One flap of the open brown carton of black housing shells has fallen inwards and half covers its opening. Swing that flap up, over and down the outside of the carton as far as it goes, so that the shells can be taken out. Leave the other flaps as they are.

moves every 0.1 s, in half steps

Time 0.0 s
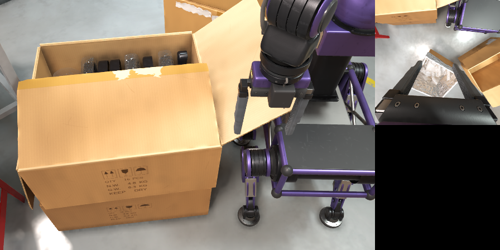C552 R535623346500600500600500498080e584520407

R500500500500500500460
R493504514500500502460
R482512533498500502460
R470520556496502504460
R458528575496502506460
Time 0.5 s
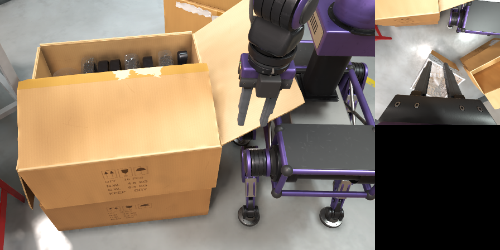C552 R530626355497600498600503497023e584519411

R454532587495502508470
R451536589495502510500
R453536589493502510500
R451534591493502510500
R451536591495502510500
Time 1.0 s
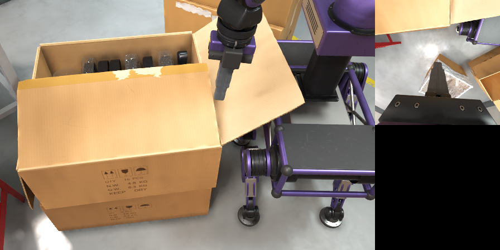C552 R517636379489599492599511495000e580516420

R451536589495502510500
R451536589493502510500
R451538589493504512500
R451540589493504512500
R451540589493502510500
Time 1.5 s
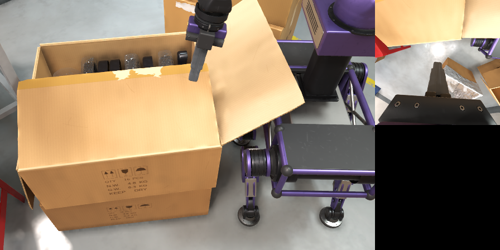C552 R503646404479597487598520492000e571517430

R449540589493502510500
R452542587493502512500
R452542587493502512500
R452542587493502512500
R452546585493504512500
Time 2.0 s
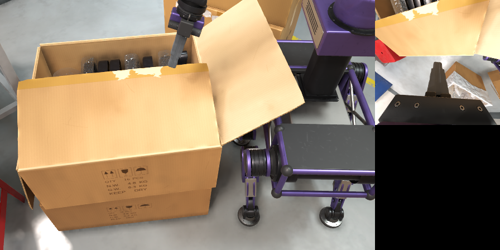C552 R490658428469593481595529488000e557524451

R452548585493504510500
R454550583493502510500
R454552583493502512500
R454556579493502512500
R454560577493502510500
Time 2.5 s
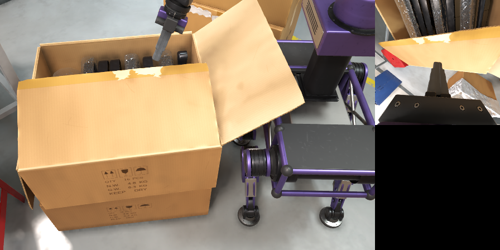C552 R477673450460589476592537484000e548541479

R456564575493502510500
R459568571493504510500
R461576561493504510500
R466584552495502510500
R473586540496502506500
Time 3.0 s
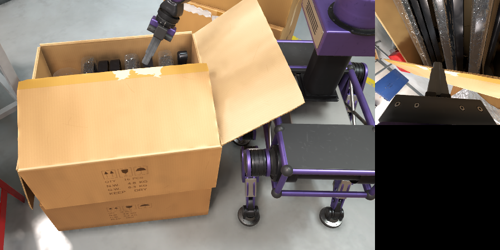C552 R467694468453584472588543480000e546567501

R482584523498500504500
R489570507
R496552498
R500530496
hold
